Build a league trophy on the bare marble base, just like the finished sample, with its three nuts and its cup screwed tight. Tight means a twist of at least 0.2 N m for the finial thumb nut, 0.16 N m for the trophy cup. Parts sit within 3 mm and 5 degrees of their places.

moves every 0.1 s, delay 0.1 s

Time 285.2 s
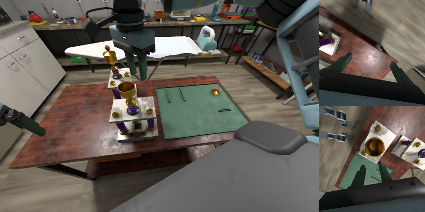C550 R488550328500600500419500559037e564499319 L403568278500600500410500456110e370531211 E474549

R545521525500492499500e541515504
R545522524500492499500e539515501
R544521524500492500500e538517500
R545521525500492500500e536519499
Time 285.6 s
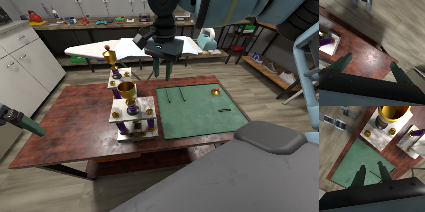C550 R508559339500600499412500548037e582506320 L403568278500600500410500456110e370531211 E474549

R545521525500492499500e533518497
R545522524500492499500e532518495
R544521524500492500500e532518493
R545521525500492500500e529517492
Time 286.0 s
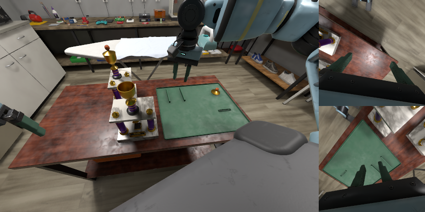C550 R527568350500600499407500537037e597514318 L403568278500600500410500456110e370531211 E474549

R545521525500492499500
R544521525500492499500
R544521525501492500500
R545521524501492500500
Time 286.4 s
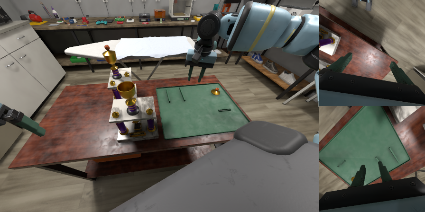C550 R547578361500600499403500525037e608522314 L403568278500600500410500456110e370531211 E474549

R545521524500492499500e515511492
R544521524500492499500e511509494
R544521525501492500500e510508494
R544521524500492500500
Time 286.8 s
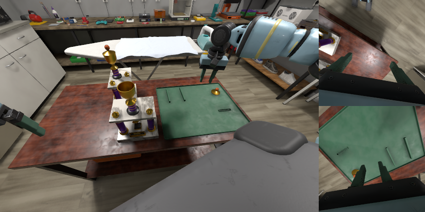C550 R566587372500600499401500513037e613526311 L403568278500600500410500456110e370531211 E474549

R545521524500492499500
R545521524501492499500
R545521524501492500500
R544520524500492500500
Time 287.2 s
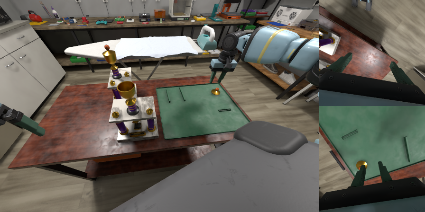C550 R586596382500600500400500501037e614531311 L403568278500600500410500456110e370531211 E474549

R541521523500492500500
R529524517e488508509
R515524509501497499500
R505515504
